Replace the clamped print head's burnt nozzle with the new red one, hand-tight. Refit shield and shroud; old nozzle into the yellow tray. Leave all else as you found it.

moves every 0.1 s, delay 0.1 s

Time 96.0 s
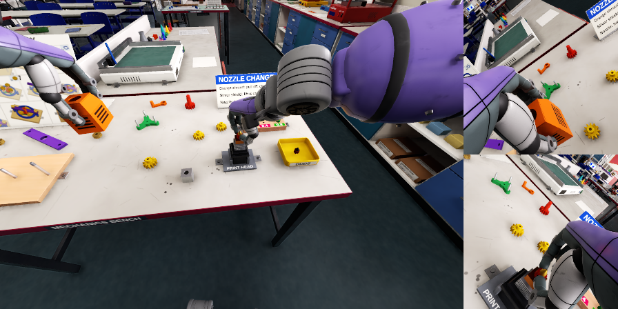C549 R507573328495600508449491585003t518532606i519559607m506543571r490541563e591509280 L431544316500600500513500401045t516482625i524422626m506422625r490456555e378524249

R500500499499530499500i501491496m500500497r500500497
R500501499499542500500t501510495m500500497e465493517
R500501499500550500500m500500497r500501497
R500501499501552500500
R500501499500551499500m500501498r500501498e448498516
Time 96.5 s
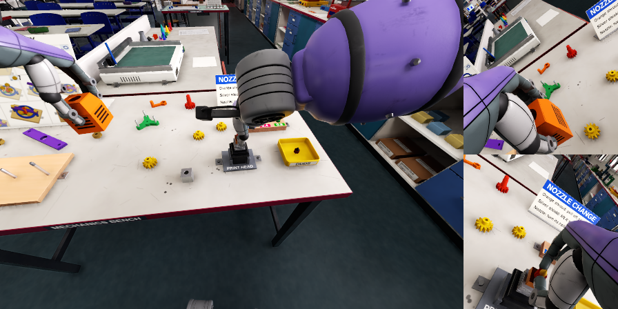C549 R507572328500600508507492599003t518533607i518558608m506543566r490541559e578507286 L431544316500600500513500401045t516482625i524422626m506422625r490456555e378524250

R500501499500552499500
R499501499500552499500e449499508
R499501499500552500500m500501499r500501499
R499500499500551500500e463520507
R499501499499550500500e466514503
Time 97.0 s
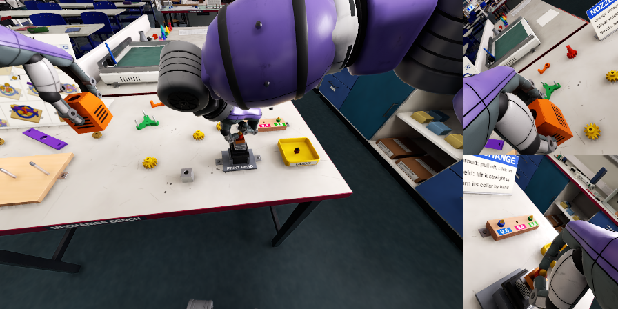C549 R507572327507600505586491550003t517533607i518558608m506545564r490542557e551507292 L431544316500600500513500401045t516482625i524422626m506422625r490456555e378524250

R499501499499546500500t501505498i501495498e465502499
R498500499500537499500t499500500i500499500r500499500e471497496
R499500500500518500500t500499500i500501500
R500500500500492501500t500498500i500502500e505499501
R501499499500471500500t500497500i500502500e520501503
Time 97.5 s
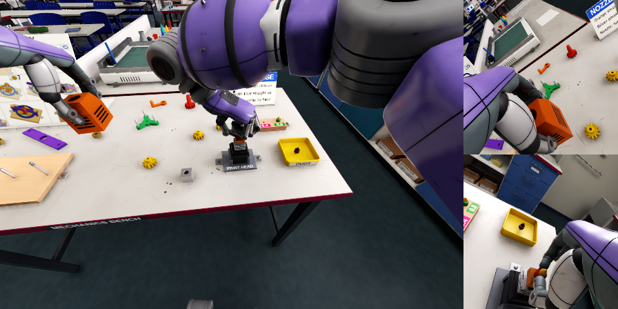C549 R507572327509600498598491482005t518532607i518560609m506545563r490542556e537510292 L431544316500600500513500401045t516482625i524422626m506422625r490456555e378524249

R501499500500457500500t500497500i500502500e532502503
R501499501500451501500t499497500i499503500
R501499501500450501500t500499500i500504500m500499503r500500502
R501499501500450500500m500499505r500499505
R501499501500449500500i500501499m500500506r500499505
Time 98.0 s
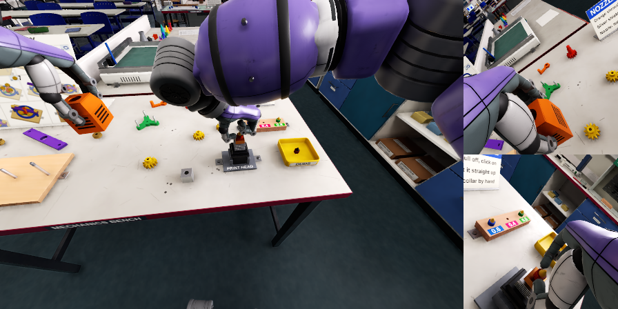C549 R507572327507600504583492555011t517528607i518564609m506545564r490542556e552508292 L431544316500600500513500401045t516482625i524422626m506422625r490456555e378524249

R501500501500449500500m500500506r500499506
R501500501500449501500m500500505r500499505
R500501500500450501500m500499504
R500501501500450500500m500500502r500500502
R500502501500454500500t500505499i501495500m500500502
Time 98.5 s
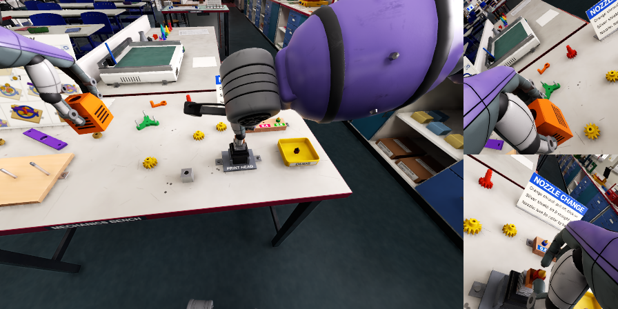C549 R507572328501600509503491600011t518528607i518565608m506544573r490540565e578506286 L431544316500600500513500401045t516482625i524422626m506422625r490456555e378524249

R501502501499463501500m500500501
R500501502499477501500i501495500
R500501502500490501500t500502500i500495500
Rt500497500i500495500
Rt500499499i500499499 Lt500481496
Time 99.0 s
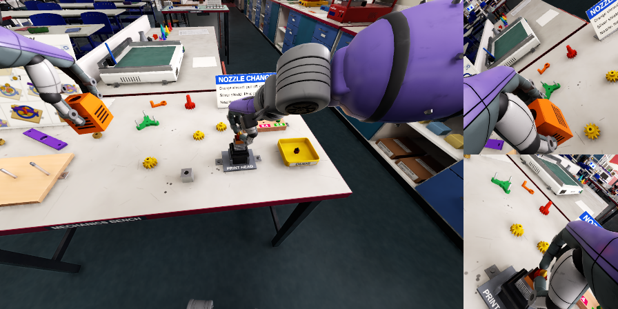C549 R507572328496600508448491585004t518532606i519559608m506544574r490540566e591510280 L431544316500600500513500401045t516482625i524422626m506422625r490456555e378524249

Rt500504498i501496497m500500498r500500499
R501501500499506500500t500509497i501494496m500500497r500500497e497496501
R501501499500517500500t500509497i501493496m500500497
R500501500500531500500t501509496i502491496m500500497r500500497
R500501500500542500500m500500497r500500497
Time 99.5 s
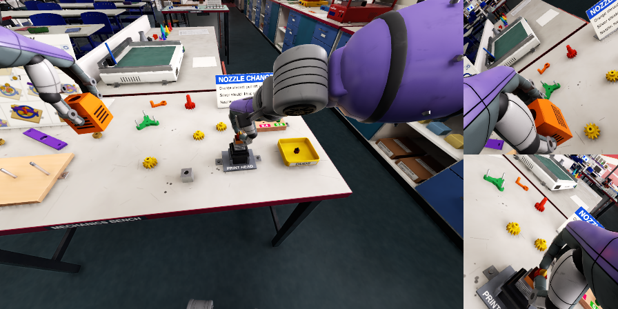C549 R507572328496600508459491591003t518533606i518559607m506544571r490540563e589509281 L431544316500600500513500401045t515481625i524422626m506422625r490456555e378524250

R500501499500549500500m500500497e454493520
R500501499500552500500i501490495m500500497r500500497
R499501499500553499500
R499501499500552499500m500500497r500501497 Lt502481496
R499501499500552500500e448498508
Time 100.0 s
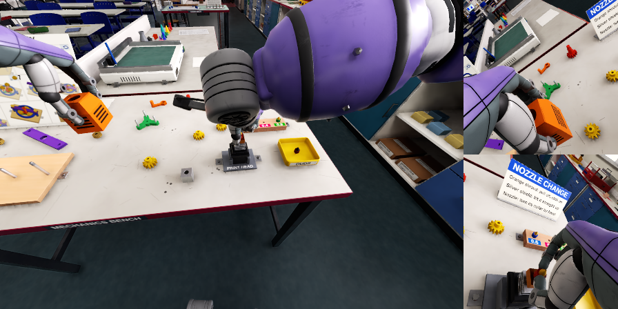C549 R507572328503600508543492590003t518533606i519559608m506544567r490540559e567507290 L431544316500600500513500401045t515481625i524422626m506422625r490456555e378524250

R499501499500552500500m500500497r500501498
R499501500500552499500e461520507
R499501500499552499500e462517504
R499501500500545500500t500504498i500495498e466500498
R499501500501537500500t501500500i500499500m500500501e471494496
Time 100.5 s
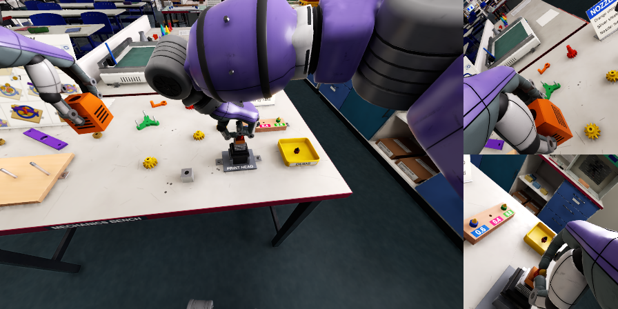C549 R507572327509600501598491516003t518533606i519559608m506544563r490542556e544511293 L431544316500600500513500401045t515481625i524422626m506422625r490456555e378524249

R499501500t500499500i500501500
R500500500500493500500t500498500i500502500e503500501
R501500499499472500500t500497501i500502500e520505504
R501499500499458500500t500496501i500503500e531505504
R501498501500452501500t500497500i500503500
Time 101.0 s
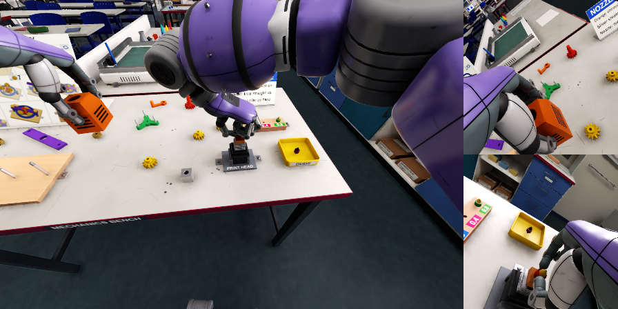C549 R507572327509600500600491503006t518531607i519561608m506544564r490542556e541510293 L431544316500600500513500401045t515481625i524422626m506422625r490456555e378524249

R501498501501450501500t500499499i500503499m500500503r500499503
R501499500500448500500i499502499m500500506r500499505
R501500500500449500500i499501500m500500506r500500507
R500500501500450500500m500500506r500499506
R500500501500449500500m500500504r500500504
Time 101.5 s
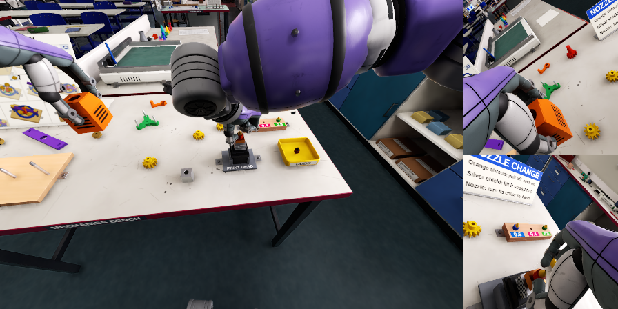C549 R507572328505600507556491582010t518529606i518565608m506544570r490541561e562506291 L431544316500600500513500401045t515481625i524422626m506422625r490456555e378524249

R501501501499450500500m500500503r500500502
R501502501499450501500r500500501
R500502501499455501500t499505500i500495500r500500501
R500502501500464501500e528504485
R500501502500476501500i501495500 Lt503481496
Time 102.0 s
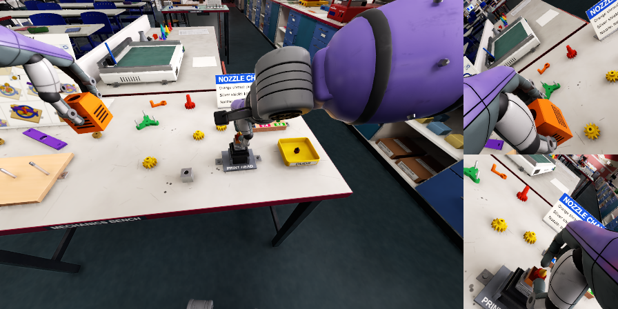C549 R507572328498600508468492594009t518530606i518564608m506544574r490540566e587508282 L431544316500600500513500401045t515481625i524422626m506422625r490456555e378524249

R500500501500490501500t500501500i501495500
Rt500499499i500498499
R500501501t501503498i501496497m500500498r500500498
Rt501507496i501493495m500500497r500500497
Rt501508497i502492496m500500497
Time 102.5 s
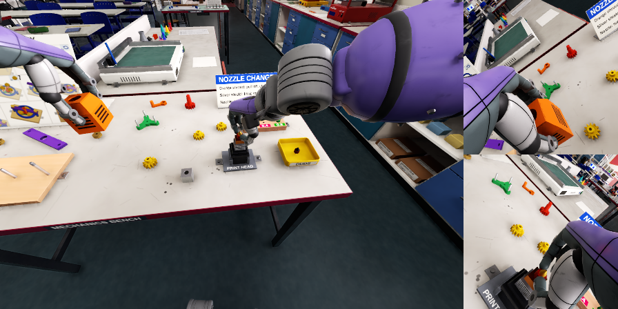C549 R507572328495600508448491585004t518532606i518559608m506544574r490540566e591509280 L431544316500600500513500401045t517482625i524422626m506422625r490456555e378524249

R500500501500502500500t500509496i501491496m500500497r500500497
R500500500499512500500t500507497i501492497m500500497r500500497
R500501500499524500500t500508496i501491496m500500497
R500501500500536499500t501509495i502491495m500500497r500500497
R501501499500546499500m500500497
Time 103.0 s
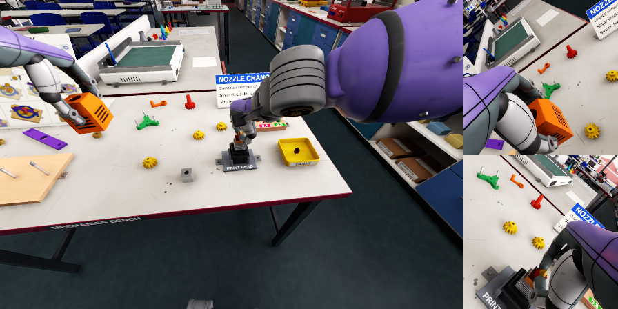C549 R507572328497600508464492593003t518533606i518559608m507544568r490540561e588508281 L431544316500600500513500401045t517482625i524422626m506422625r490456555e378524250

R500501499500551500500m500500497r500501497e452492519 Lt500481496
R500501499500552500500
R500501499500552499500m500501498r500501498
R499501499500552499500e449505512
R499501499500551499500e451502507
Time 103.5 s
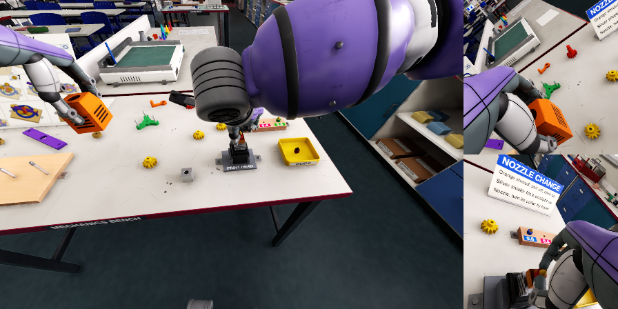C549 R507572328504600507552492585003t518533606i519559608m507544564r490541557e564506291 L431544316500600500513500401045t516481625i524422626m506422625r490456555e378524250

R499501499500550500500m500501499r500501499e459511506
R499501499500552500500
R499501499500549499500t500507497i501493497e463506500
R499501500500542499500t500502499i500497499m500499500e467496496
R499500500500528500500t500499500i500501500m500499501r500499501e480498497
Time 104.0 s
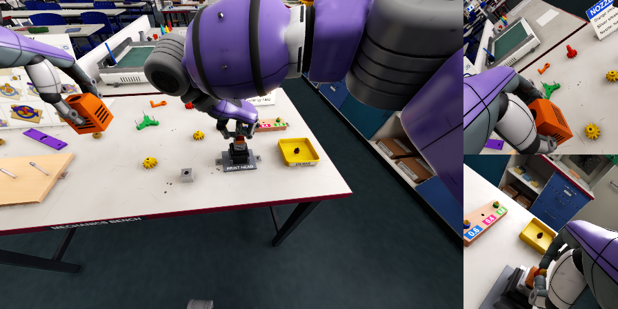C549 R507572327509600500599491506004t518533606i519559608m507545563r490543556e542511293 L431544316500600500513500401045t516481625i524422626m506422625r490456555e378524249

R500500500500505500500t500498500
R500500500500482500500t500497501i500502500e511501502
R501499500500464500500t500497501i500502500e529506504
R501498500500453501500t500497500i500504500
R501498501500449501500t500499499m500500501r500500501e538490498
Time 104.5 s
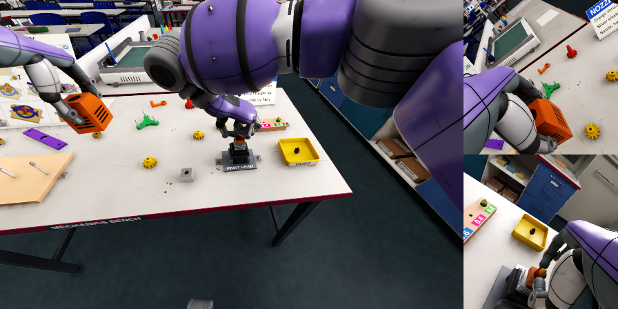C549 R507572327509600500599491510007t518530607i519561608m507545564r490542557e543511293 L431544316500600500513500401045t516481625i524422626m506422625r490456555e378524249

R501499501500449500500i499503499m500499505r500499505
R501500501500450500500m500499507r500499505
R501500500500450500500i499500500m500499507r500499506
R501500500500450500500m500500505r500500505
R500500501500449500500
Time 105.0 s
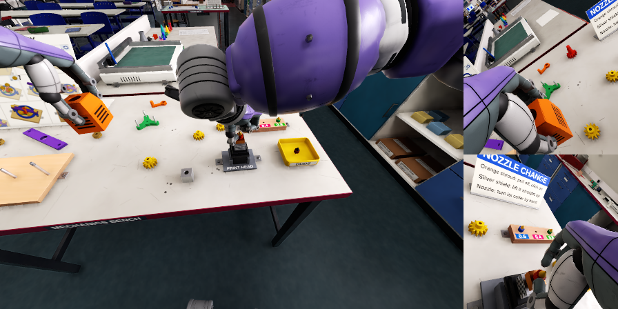C549 R507572328505600507549491587010t518529606i518565607m507543571r490540562e565506290 L431544316500600500513500401045t516481625i524422626m506422625r490456555e378524249

R500501501499449501500m500500502r500500502
R501502501499451501500t500503500i501497500e547506479
R501502501500459501500t500505500i501495500
R500501502500470501500i501495500
R500501502500483501500i500495500
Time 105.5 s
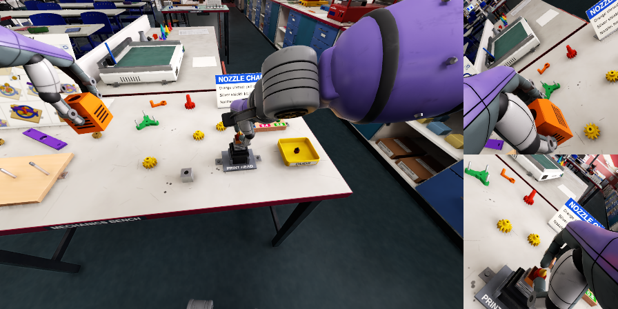C549 R507572328497600508462491592006t518531606i518562608m507543574r490540566e588508281 L431544316500600500513500401045t516481625i524422626m506422625r490456555e378524249

Rt500498500i500499500
Rt500501498i500497498m500500499r500500499
Rt500505497i501494496m500500497r500500497
Rt500508496i501492495
Ri501493496m500500497r500500497
